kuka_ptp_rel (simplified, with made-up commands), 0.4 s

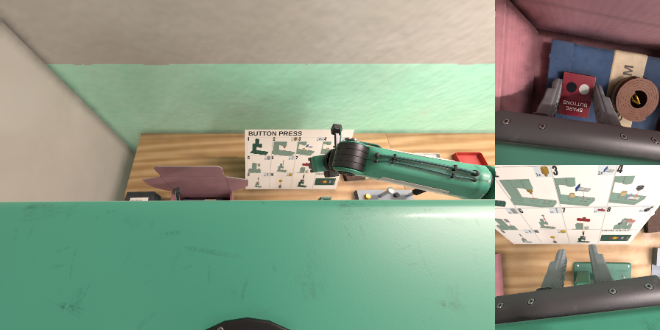R joints 39 61 -79 129 29 -70 66, 424 -246 1050, 37 5 -93, 16 -99 1, 32. L joints -29 8 -8 106 0 -59 11, 308 235 825, 31 -1 -95, -2 -100 0, 43. Torso joints 927. Base. Camera 112 -2 1696, 43 0 -90, 0 -100 0

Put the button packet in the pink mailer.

L: PTP_REL {A1 -0.10, A2 0.00, A3 -0.01, A4 -0.03, A5 -0.13, A6 0.24, A7 0.01}
L: GRIP(60.4)
